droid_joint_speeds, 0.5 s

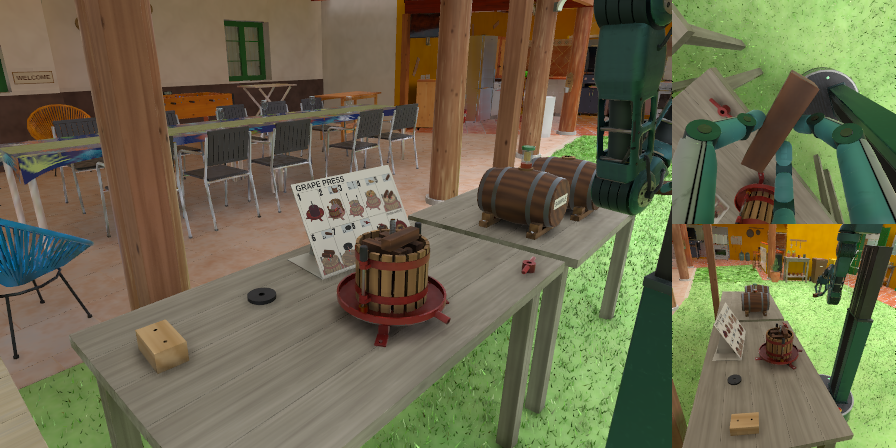R joints 93 6 135 30 -102 154, 124 -335 333, 6 -7 -100, -63 77 -10, 31, tips 0 -31 153, 17 10 153, -18 10 152. Torso joints 836. Base. Camera -345 867 619, 79 -51 -34, -54 -84 -1

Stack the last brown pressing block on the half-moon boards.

[0.01, 0.00, -0.01, 0.02, -0.01, -0.01, 0.90, 0.000, 0.000, 0.000, -0.002, 0.000, 0.000, 0.000, 0.000, -0.001, 0.000, 0.000, 0.000, 0.505]
